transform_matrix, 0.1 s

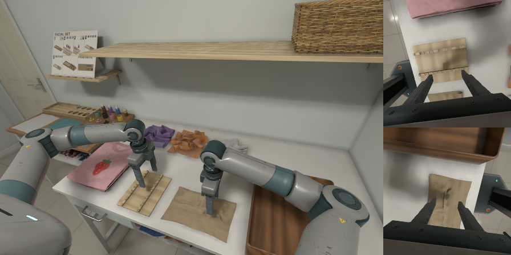R 524 -72 885, 0 1 -100, -100 1 0, 70. L 554 243 898, 0 -1 -100, 100 -1 0, 91. Base. Camera 101 -190 1533, 77 33 -54, 36 -93 -7
right matrix: -0.010 -1.000 -0.003 0.524 -1.000 0.010 0.015 -0.072 -0.015 0.004 -1.000 0.885; gripper: 0.070
left matrix: 0.013 1.000 0.000 0.554 1.000 -0.013 -0.014 0.243 -0.014 0.000 -1.000 0.898; gripper: 0.091
base: 0.000 0.000 0.000

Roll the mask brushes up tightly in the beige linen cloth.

right matrix: -0.011 -1.000 0.004 0.540 -0.999 0.011 0.031 -0.066 -0.031 -0.004 -1.000 0.886; gripper: 0.104
left matrix: 0.012 1.000 -0.001 0.555 0.999 -0.012 -0.032 0.188 -0.032 -0.001 -0.999 0.899; gripper: 0.102
